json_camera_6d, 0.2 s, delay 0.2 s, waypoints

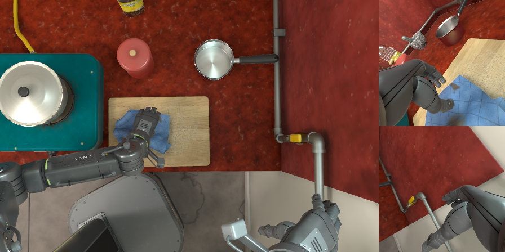R 158 139 500, -1 4 100, 88 -47 3, 81, tips 13 -10 103, 18 89 104, 3 90 105, -11 90 102, -24 88 86. L -110 -5 986, -1 2 100, -31 95 -2, 34, tips 13 -16 104, 17 -63 105, 3 -63 105, -11 -63 102, -24 -65 92. Camera 1700, 1 -4 -100
{"right": {"position": [0.158, 0.139, 0.500], "rotation": [-0.467, -0.884, 0.032, 0.884, -0.466, 0.033], "gripper": 0.081, "thumb": [0.013, -0.010, 0.103], "index": [0.018, 0.089, 0.104], "middle": [0.003, 0.090, 0.105], "ring": [-0.011, 0.090, 0.102], "little": [-0.024, 0.088, 0.086]}, "left": {"position": [-0.110, -0.005, 0.986], "rotation": [0.951, 0.309, 0.006, -0.309, 0.951, -0.021], "gripper": 0.034, "thumb": [0.013, -0.016, 0.104], "index": [0.017, -0.063, 0.105], "middle": [0.003, -0.063, 0.105], "ring": [-0.011, -0.063, 0.102], "little": [-0.024, -0.065, 0.092]}}

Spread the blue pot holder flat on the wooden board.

{"right": {"position": [0.158, 0.139, 0.500], "rotation": [-0.467, -0.883, 0.031, 0.884, -0.467, 0.032], "gripper": 0.081, "thumb": [0.013, -0.010, 0.103], "index": [0.018, 0.089, 0.104], "middle": [0.003, 0.090, 0.105], "ring": [-0.011, 0.090, 0.102], "little": [-0.024, 0.088, 0.086]}, "left": {"position": [-0.093, -0.009, 0.986], "rotation": [0.947, 0.321, -0.001, -0.321, 0.947, -0.019], "gripper": 0.035, "thumb": [0.013, -0.015, 0.105], "index": [0.017, -0.063, 0.105], "middle": [0.003, -0.062, 0.105], "ring": [-0.011, -0.063, 0.102], "little": [-0.025, -0.064, 0.093]}}
